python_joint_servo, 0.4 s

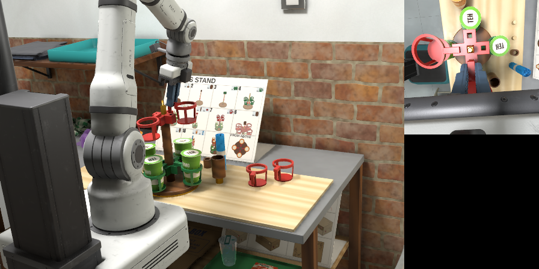R joints -14 13 112 18 54 89, 495 163 292, -1 26 -97, 100 6 0, 11. Torso joints 538. Camera -749 -794 714, 78 54 -32, 54 -84 -8
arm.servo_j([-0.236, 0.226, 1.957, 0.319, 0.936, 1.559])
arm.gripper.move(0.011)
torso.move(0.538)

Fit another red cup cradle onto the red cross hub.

arm.servo_j([-0.236, 0.237, 1.973, 0.325, 0.911, 1.548])
arm.gripper.move(0.007)
